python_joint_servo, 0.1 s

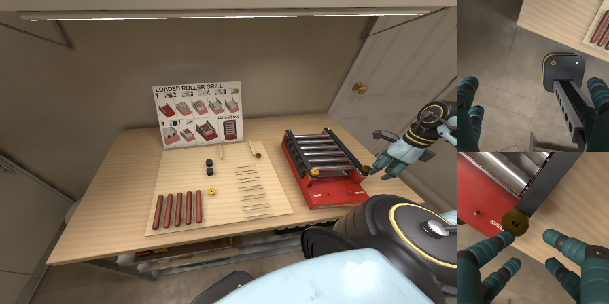R joints 90 129 -89 94 -89 92 -139, 153 -662 133, 0 1 -100, 25 -97 -1, 29, tips 18 -27 132, 19 18 130, -19 22 131, -19 -22 131. L joints 6 126 23 105 134 -104 116, 347 339 388, 0 0 -100, 0 -100 0, 112, tips 19 66 131, 19 -66 131, -19 -66 131, -19 66 131. Torso joints 717. Base. Head -28 46. Camera 120 -39 559, 61 -33 -72, -48 -88 0
right.servo_j([1.571, 2.249, -1.546, 1.641, -1.558, 1.601, -2.430])
right.gripper.move(0.029)
right.move_thumb(0.018, -0.027, 0.132)
right.move_index(0.019, 0.018, 0.130)
right.move_middle(-0.019, 0.022, 0.131)
right.move_ring(-0.019, -0.022, 0.131)
left.servo_j([0.102, 2.201, 0.397, 1.837, 2.336, -1.808, 2.032])
left.gripper.move(0.112)
left.move_thumb(0.019, 0.066, 0.131)
left.move_index(0.019, -0.066, 0.131)
left.move_middle(-0.019, -0.066, 0.131)
left.move_ring(-0.019, 0.066, 0.131)
torso.move(0.717)
base.move(0.000, 0.000, 0.000)
head.move(-0.495, 0.799)

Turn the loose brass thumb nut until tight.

right.servo_j([1.562, 2.198, -1.547, 1.666, -1.559, 1.585, -2.353])
right.gripper.move(0.028)
right.move_thumb(0.019, -0.021, 0.131)
right.move_index(0.019, 0.022, 0.131)
right.move_ring(-0.019, -0.021, 0.131)
left.servo_j([0.087, 2.211, 0.402, 1.830, 2.339, -1.803, 2.030])
